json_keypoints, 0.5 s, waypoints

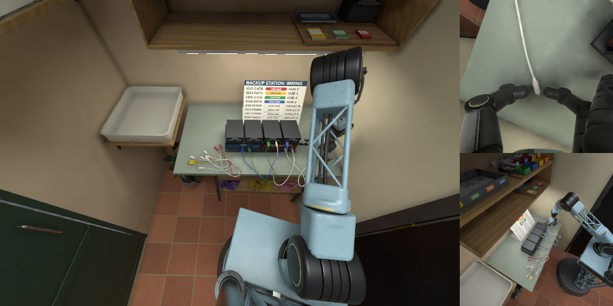R 706 -150 20, 0 0 -100, 68 73 0, 23, tips 0 -25 158, 30 122 160, 0 22 160, -30 120 161. Base. Camera 8 223 898, 53 16 -83, 28 -96 0
{"arm": {"points": [706.3, -150.3, 140.3, 691.3, -165.7, 20.2, 720.8, -133.9, 20.3], "thumb": [0.0, -24.7, 157.9], "index": [30.3, 121.9, 159.5], "middle": [0.0, 22.0, 160.1], "ring": [-30.3, 120.2, 160.9]}, "base": [0.0, 0.0, 0.000]}

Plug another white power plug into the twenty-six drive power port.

{"arm": {"points": [706.1, -149.8, 121.7, 691.4, -165.0, 1.6, 720.4, -133.7, 1.7], "thumb": [0.0, -23.9, 157.6], "index": [30.3, 125.5, 156.0], "middle": [0.0, 21.8, 160.2], "ring": [-30.3, 124.3, 157.2]}}
